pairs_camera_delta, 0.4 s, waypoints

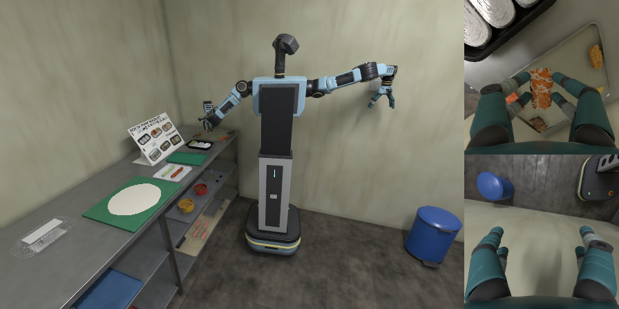R 995 -326 1507, 5 89 45, -98 -5 21, 112, tips 19 -66 131, 19 66 131, -19 66 131, -19 -66 131. L -204 -216 1941, -3 83 56, -56 -48 68, 32, tips 19 23 131, 19 -25 131, -19 -24 131, -19 24 131. Base. Camera 1576, -5 -89 -45

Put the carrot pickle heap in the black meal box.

R: position x=+0 y=+0 z=+0 | L: position x=-70 y=+59 z=-97 rotation rx=+1.7 ry=-25.2 rz=-8.6 grip=-15 thumb thumb_x=+0 thumb_y=-8 thumb_z=-2 index index_x=+0 index_y=+13 index_z=-3 middle middle_x=+0 middle_y=+13 middle_z=-3 ring ring_x=+0 ring_y=-12 ring_z=-3 | base forward=+0 left=+0 turn_left=+0.0
